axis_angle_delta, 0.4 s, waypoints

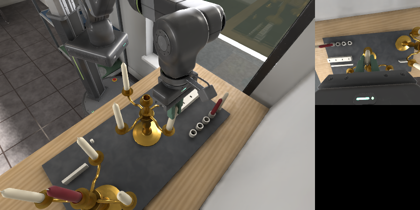R 628 -485 348, 12 -6 -99, -45 -89 0, 16. Camera 649 -738 742, -16 54 -83, 94 33 4

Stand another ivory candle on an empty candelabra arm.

position: -0.5 0.3 -0.4; rotation: -0.43 -0.90 0.00 2.4; gripper: 3.6
